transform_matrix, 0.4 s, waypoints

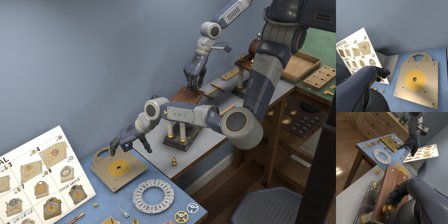R 441 112 1038, 0 0 -100, 6 100 0, 11, tips 14 34 123, 23 61 125, 6 61 124, -10 41 57, -21 41 52. L 468 507 992, 0 0 -100, -87 -49 0, 96, tips 13 16 122, 22 -115 120, 4 -116 123, -14 -114 119, -21 -38 54. Base. Camera -210 1108 1889, 49 -60 -63, -80 -59 -7
right matrix: -0.998 0.060 -0.001 0.441 0.060 0.998 0.001 0.112 0.001 0.001 -1.000 1.038; gripper: 0.011; thumb: 0.014 0.034 0.123; index: 0.023 0.061 0.125; middle: 0.006 0.061 0.124; ring: -0.010 0.041 0.057; little: -0.021 0.041 0.052
left matrix: 0.491 -0.871 -0.003 0.468 -0.871 -0.491 0.002 0.507 -0.004 0.002 -1.000 0.992; gripper: 0.096; thumb: 0.013 0.016 0.122; index: 0.022 -0.115 0.120; middle: 0.004 -0.116 0.123; ring: -0.014 -0.114 0.119; little: -0.021 -0.038 0.054
base: 0.000 0.000 0.000

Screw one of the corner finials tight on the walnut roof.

right matrix: -0.931 0.365 -0.004 0.440 0.365 0.931 0.001 0.113 0.004 -0.001 -1.000 1.038; gripper: 0.000; thumb: 0.017 0.048 0.119; index: 0.023 0.057 0.123; middle: 0.005 0.054 0.122; ring: -0.011 0.042 0.056; little: -0.021 0.041 0.051
left matrix: 0.491 -0.871 -0.003 0.468 -0.871 -0.491 0.004 0.508 -0.005 0.001 -1.000 0.992; index: 0.022 -0.117 0.119; middle: 0.004 -0.117 0.124; ring: -0.014 -0.115 0.119; little: -0.021 -0.037 0.055
